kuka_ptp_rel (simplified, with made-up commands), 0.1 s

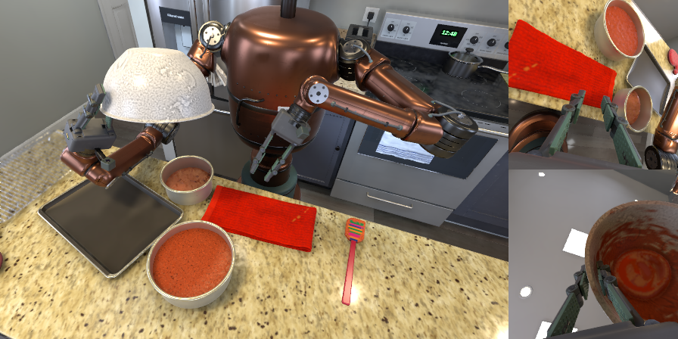R joints 37 25 -2 75 -12 73 58, 615 -251 409, -1 59 81, -80 48 -37, 18. L joints 67 59 -50 133 -113 78 93, 447 54 136, 43 -36 -83, 2 -91 41, 37. Torso joints 424. Camera 1029 175 712, -70 -18 -70, -28 96 4

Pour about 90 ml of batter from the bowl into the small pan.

R: PTP_REL {A1 0.02, A2 0.10, A3 -0.03, A4 -0.05, A5 0.01, A6 0.07, A7 0.01}
R: GRIP(0.5)
